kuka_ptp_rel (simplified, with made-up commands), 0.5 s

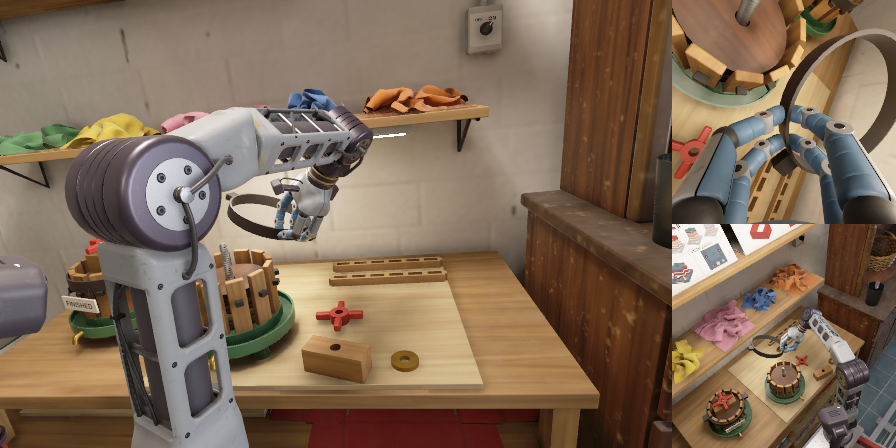R joints 25 -3 98 39 85 -67, 705 -27 199, 28 57 -77, 70 43 57, 0, tips 18 -5 144, 18 7 146, -18 8 146, -18 -6 146. Torso joints 14. Base. Camera -54 -240 458, 94 14 -31, 11 -99 -11

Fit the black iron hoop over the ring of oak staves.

PTP_REL {A1 -6.09, A2 -11.22, A3 -1.99, A4 -14.97, A5 8.98, A6 -3.89}
SET_thumb({thumb_x 0.5, thumb_y -0.3, thumb_z 1.3})
